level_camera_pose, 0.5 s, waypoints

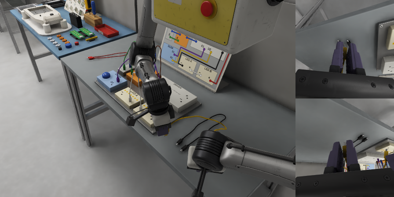R 155 585 417, 8 91 41, -98 0 19, 11. L 42 594 574, 14 99 2, -18 0 98, 11. Base. Camera 714, -1 62 79, 100 1 0
R539646354508591541402500519011 L510648393514599502482500598011 B500500500

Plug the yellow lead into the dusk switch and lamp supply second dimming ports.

R532646362509589545402500520000 L500646402545589499502500600000 B500501500
